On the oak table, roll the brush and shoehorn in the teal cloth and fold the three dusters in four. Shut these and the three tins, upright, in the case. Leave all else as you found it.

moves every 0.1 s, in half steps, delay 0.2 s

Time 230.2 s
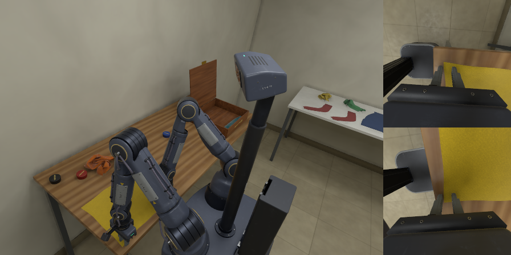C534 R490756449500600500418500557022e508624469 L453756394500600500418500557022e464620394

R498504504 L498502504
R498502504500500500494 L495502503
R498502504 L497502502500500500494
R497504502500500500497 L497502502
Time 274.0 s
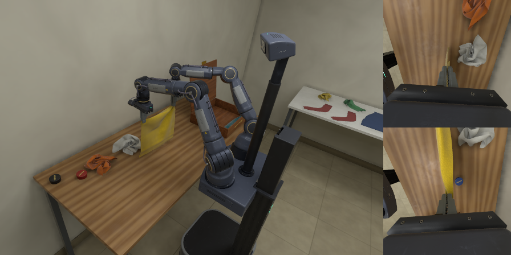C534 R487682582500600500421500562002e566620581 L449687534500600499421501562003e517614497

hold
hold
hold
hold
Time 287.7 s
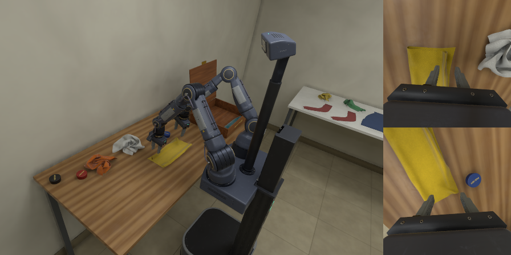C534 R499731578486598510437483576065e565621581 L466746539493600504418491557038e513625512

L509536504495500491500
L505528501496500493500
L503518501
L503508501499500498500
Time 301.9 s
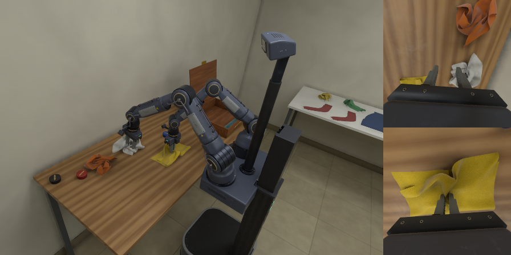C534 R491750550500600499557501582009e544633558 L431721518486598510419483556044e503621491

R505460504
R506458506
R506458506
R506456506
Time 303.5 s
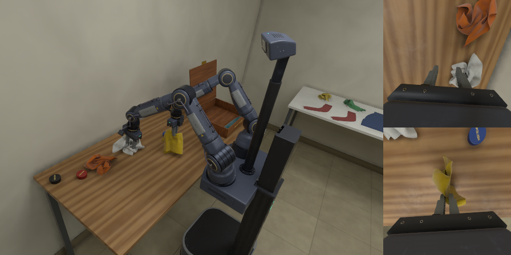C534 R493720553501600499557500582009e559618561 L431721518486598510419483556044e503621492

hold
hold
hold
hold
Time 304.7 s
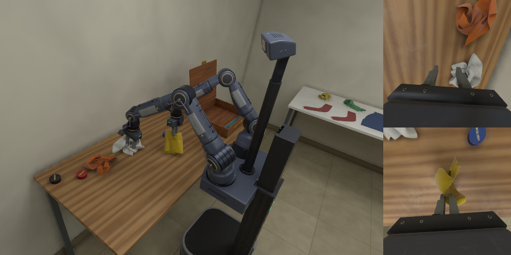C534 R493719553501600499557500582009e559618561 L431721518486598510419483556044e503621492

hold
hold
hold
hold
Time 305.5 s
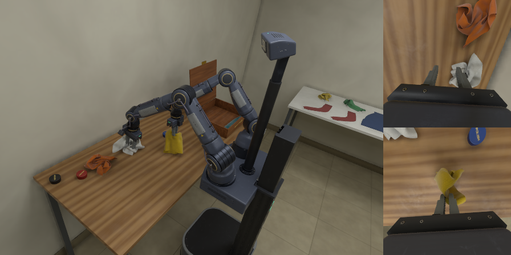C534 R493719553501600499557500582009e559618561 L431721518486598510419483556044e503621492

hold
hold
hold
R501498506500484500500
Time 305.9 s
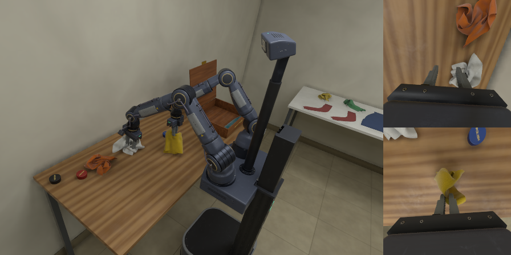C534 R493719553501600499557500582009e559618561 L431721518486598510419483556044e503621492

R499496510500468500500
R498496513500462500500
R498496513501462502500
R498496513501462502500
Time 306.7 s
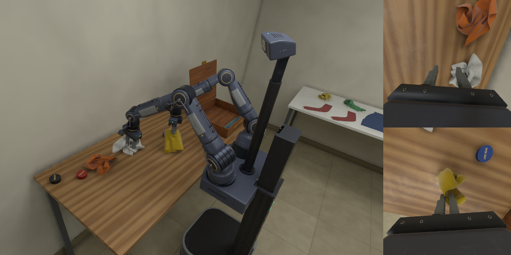C534 R491719557501600500517500599009e558620567 L431721518486598510419483556044e503621492

R496496514500462500500
R498496513501462502500
R498496513501462502500
R498496513500462500500
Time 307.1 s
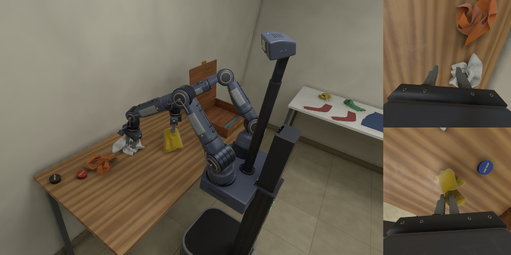C534 R490718560501600500492500600009e558621570 L431721518486598510419483556044e503621491

R498496513500462500500
R497496511500462500500
R498496513500464500500
R498496513500462500500
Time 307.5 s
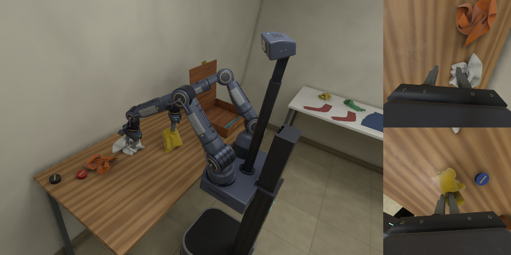C534 R489717563500600500461500592009e558623574 L431721518486598510419483556044e503621491

R498496513501462502500
R497496511501462502500
R497496511500462500500
R498496513500462500500
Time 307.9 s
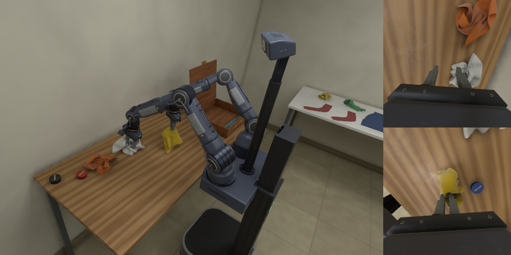C534 R488717565500600500440500580009e558624576 L431721518486598510419483556044e503621491

R499498510500466500500
R506504503500478500500
R515514494
R517518490
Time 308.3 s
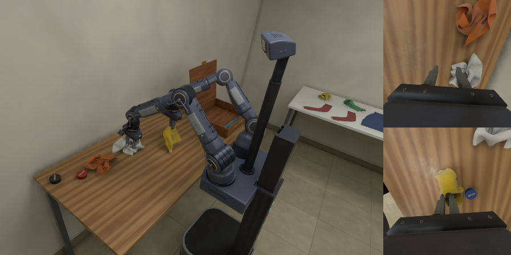C534 R487717568500600500420500560009e558626579 L431721518486598510419483556044e503621491

R519520489
R519520489
R519520489
R521522485
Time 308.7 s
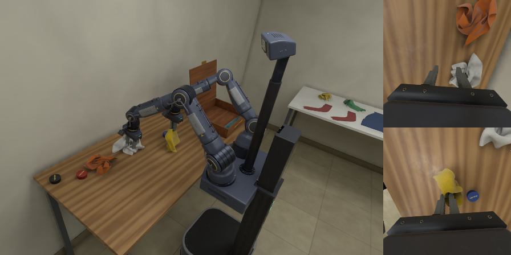C534 R490720566500600501418500557009e559625579 L431721518486598510419483556044e503621491

R525524483
R527526482
R526526485
R526528485
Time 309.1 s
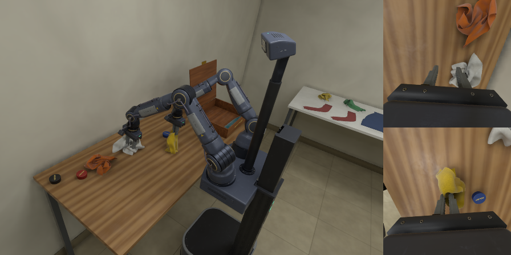C534 R494726563500600501418500557009e559625579 L431721518486598510419483556044e503621491

R528526484
R527528482
R527526482
R525528483
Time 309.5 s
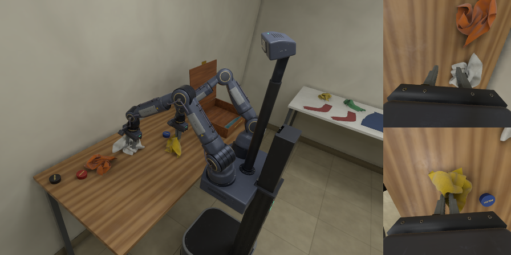C534 R500732559500600501418500557009e558625578 L431721518486598510419483556044e503621492

R528528484
R528528484
R528528484
R525530483
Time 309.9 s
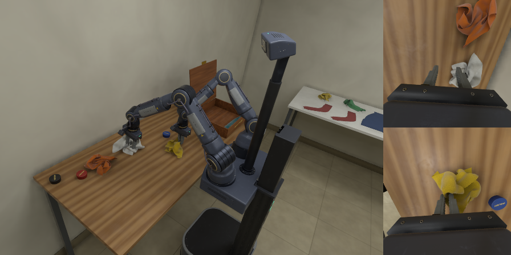C534 R504738556500600501418500557009e557625576 L431721518486598510419483556044e503621492

R525528483
R528530484
R526528485
R521526485
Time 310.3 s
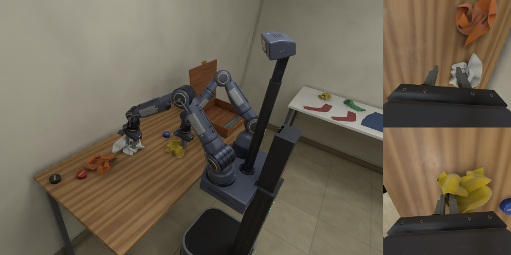C534 R510745552500600501418500557009e555626573 L431721518486598510419483556044e503621492

R519524489
R517524490
R516520491
R510514494
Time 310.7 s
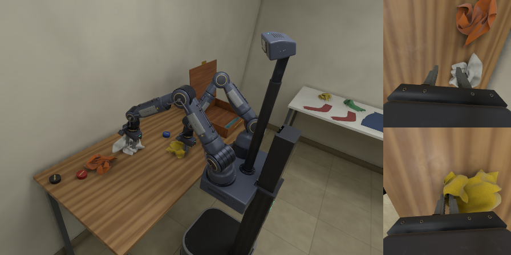C534 R514750549500600501418500557009e553627571 L431721518486598510419483556044e503621492

hold
hold
R503498501
hold
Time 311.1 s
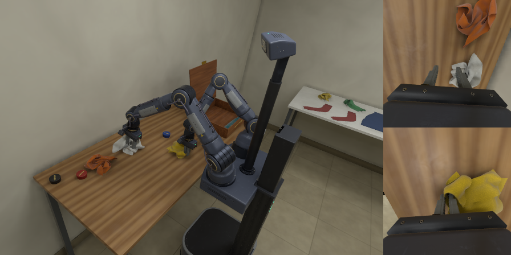C534 R516754548500600501418500557009e551628569 L431721518486598510419483556044e503621492

R503496501
R499490503 L509494499504500495500
R498482504 L516490500509500492500
R495472503 L525486499514500487500
R493464504 L531486501516502484500
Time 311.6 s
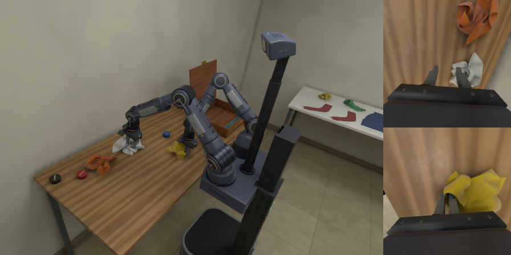C534 R515752548500600501418500557009e552628570 L432721518488599512419483556044e503621491

R491460508 L533486501519502482500
R493460508498500501500 L533486501519502482500
R493458508 L533486501519500482500
R492456507 L534488503518500483500
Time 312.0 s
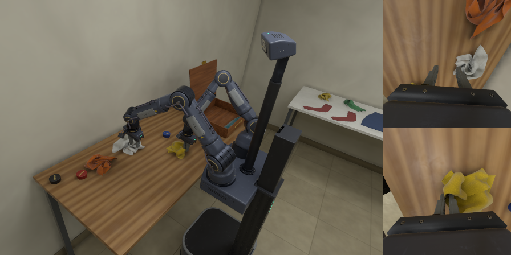C534 R513744550500600500418500557009e557624573 L439718518501597526417486555044e501619482

R492454507 L534490503519502482500
R491454508 L534490503519502482500
R491454508 L534492503519500482500
R492452507 L534492503519502482500
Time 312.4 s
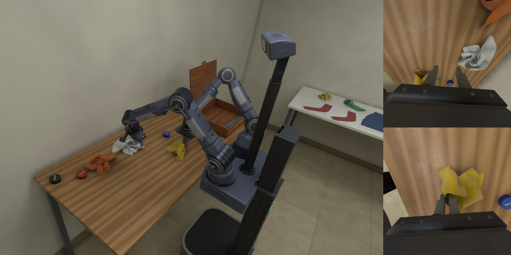C534 R511735551500600500418500557009e561621574 L445716519513592537416490554044e500619477

R493450508 L534494503520502483500
R493450508 L533496504520502483500
R493446508 L535496505520502483500
R494448510 L535496505520504483500
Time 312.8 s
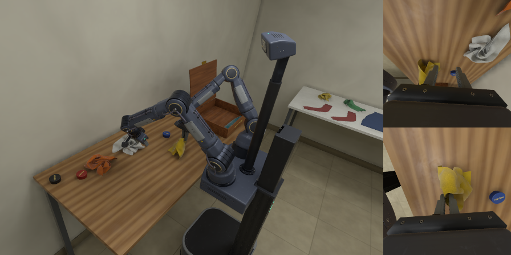C534 R509725553500600500418500557009e566618576 L452715519524583550416493553044e498619471

R495444512 L535496505520504483500e488512491
R495444512 L535498508520502483500
R494442513 L535498508520502483500
R495442512 L535498505520502483500
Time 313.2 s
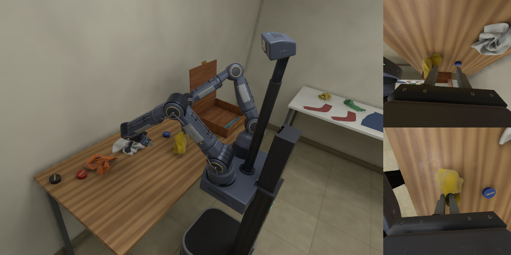C534 R508714555500600500418500557009e571615577 L458715521535571561416495554044e496622468

R496442514 L536500507519502484500
R497440515 L536502507519502484500
R497440515 L535502508520504483500
R497440515 L534502506520504483500
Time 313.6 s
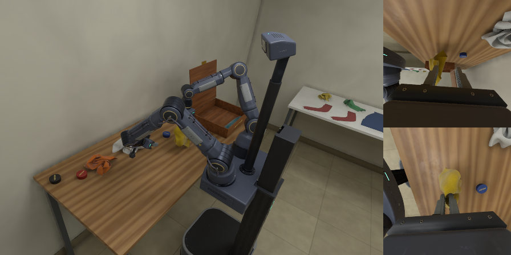C534 R506700558500600500418500557009e577612577 L466715522545555570417498555044e492625464

R498440513 L534504506519502484500
R500446512 L529504506516502488500
R501458509 L525504507513502490500
R500470507 L516500504509500492500
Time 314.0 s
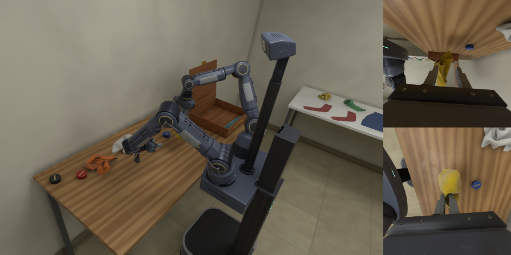C534 R505689561500600500418500557009e579611577 L472716523551541575417499556044e488629463

R502484503 L510500501
hold
hold
hold
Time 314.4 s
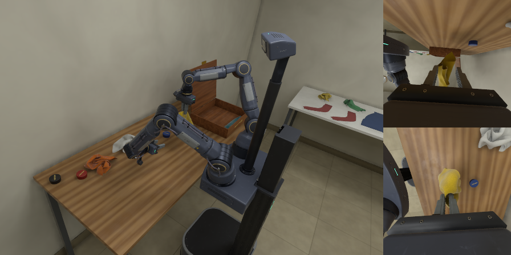C534 R505684562500600500418500557009e581610577 L475716524553534577418500557044e486632462

hold
hold
R504498502
hold
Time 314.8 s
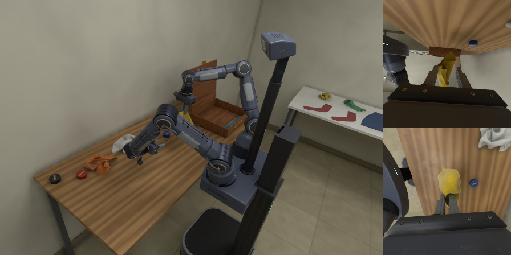C534 R505684562500600500418500557009e581610577 L475716524553534577418500557044e486632462

hold
R503500501
hold
hold
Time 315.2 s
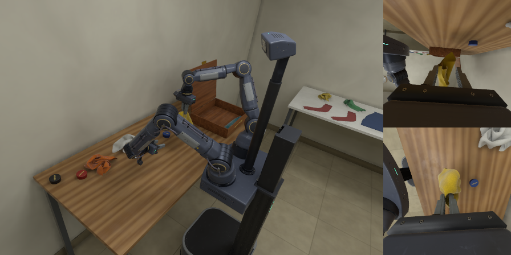C534 R505684562500600500418500557009e581610577 L475716524553534577418500557044e486632462

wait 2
R504496500500492500500 L505498504502502499511
R503492501500486500500 L506496506505502497500
R503488501501480502500 L508496509507500496500
R502484499501474502500 L506496510507498496500
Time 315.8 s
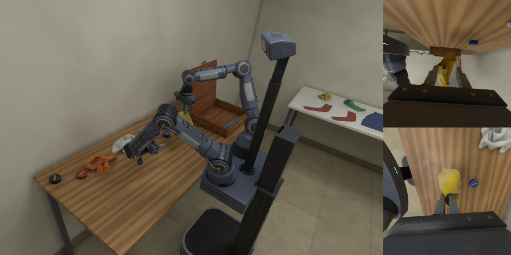C534 R505683562500600500416500554009e581610577 L475716524554533577418500557044e486632462

R502484499500472500500 L509496511509500495500
R503484501500472500500 L509496511509500495500
R503486501500472500500 L507494512509500495500
R503484498500472500500 L507494512509500495500
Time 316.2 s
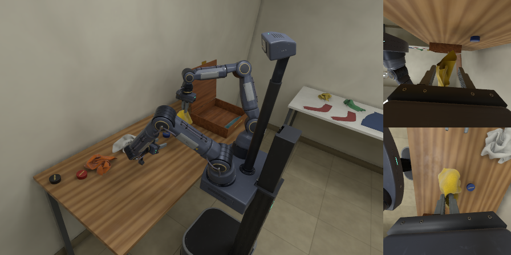C534 R505681562500600500408500538009e581610578 L476716527555527579418500557055e484635462

R503484501500472500500 L507496512508500493500
R503484501500472500500 L507496512508500493500
R503484501500472500500 L509494511509500495500
R504484500500472500500 L509494511509500495500
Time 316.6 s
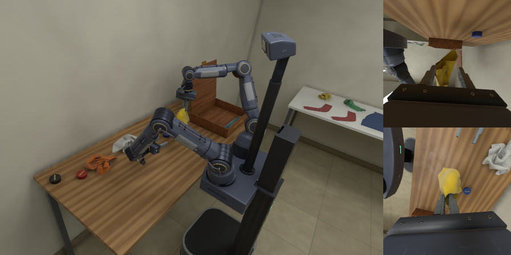C534 R505677562500600500402500518009e581610578 L477715529556520580418500557055e483637462

R503484501500472500500 L509496511509500495500
R502484499500472500500 L507496512509500495500
R502486499500474500500 L507494512509500495500e492514509
R502486499501474502500 L509494511509500495500
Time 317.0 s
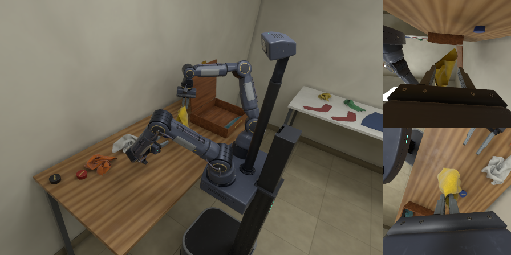C534 R505674562500600500400500494009e581611579 L478714532557511582418500557055e480641462

R503484501500472500500 L509494511509500495500
R504484500500472500500 L507494512509500492500
R503486501500472500500 L506496510508500493500
R503484501500472500500 L508496509509500495500
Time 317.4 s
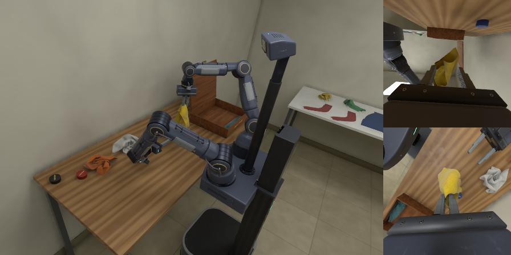C534 R505671562500600500403500474009e581611580 L479713534557503582418500557055e479644463

R503484501500472500500 L509494511509500495500
R502484499500472500500 L507494512509500495500
R504486500500472500500 L507496512509500495500
R503484501500472500500 L507496512509500495500
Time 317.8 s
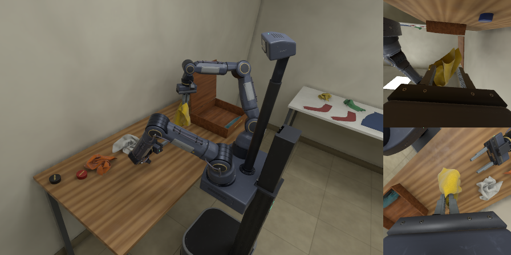C534 R504668562500600500410500457009e581611580 L480713536557497582418500557055e478646464

R503484501501472502500 L509494511509500495500
R503486501500474500500 L508494509509500495500
R504484500500474500500 L506496510508500493500
R502484499498472501500 L506496510508500493500
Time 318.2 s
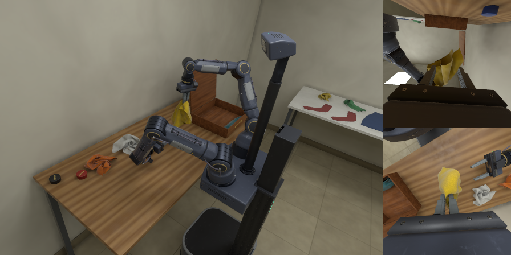C534 R505665562500600500422500437008e581612581 L482712539557488581418499557055e476650464

R502486499500474500500 L508494509509500495500
R503488501500478500500 L507496508507500496500
R503490498500482500500 L504498507505500497500
R504492500500488500500 L506496506503500498500
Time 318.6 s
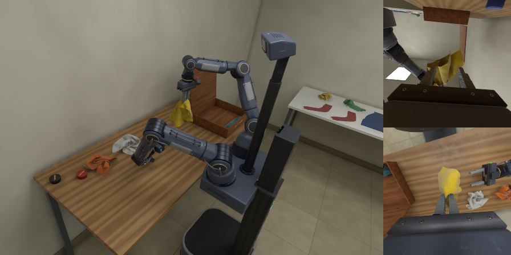C534 R504662562500600500436500423003e580612581 L483711541556481580418500557055e475653465

hold
hold
hold
hold
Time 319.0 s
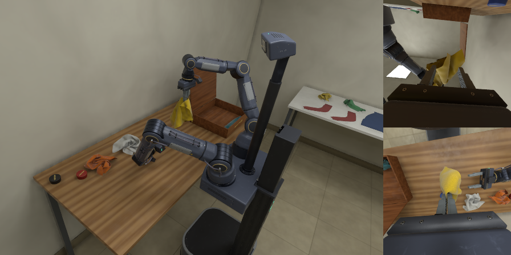C534 R504661562500600500440500420003e580612581 L483711542556479580418500557055e474654465

hold
hold
hold
hold
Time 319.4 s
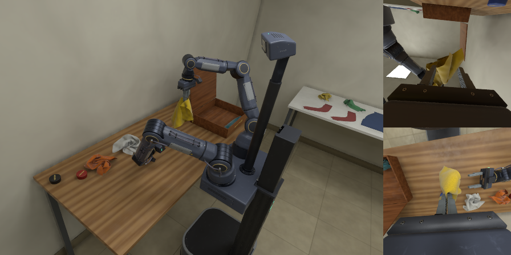C534 R504661562500600500440500420003e580612581 L483711542556479580418500557055e474654465

hold
hold
hold
R503498501500498500500
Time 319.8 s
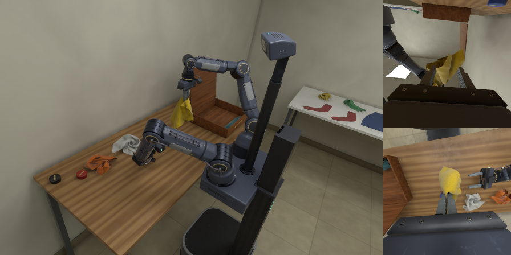C534 R504661562500600500440500420003e580612581 L483711542556479580418500557055e474654465

hold
hold
hold
hold
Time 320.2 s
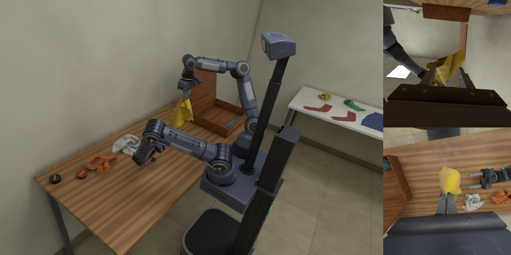C534 R504661562500600500441500420003e580613581 L483711542556479580418500557055e474654465

hold
hold
hold
hold
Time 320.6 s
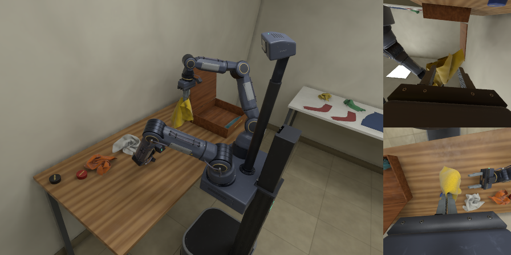C534 R504661562500600500441500420003e580613581 L483711542556479580418500557055e474654465

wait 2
L504500502500500500494
L509498511
L514496520
L518496527
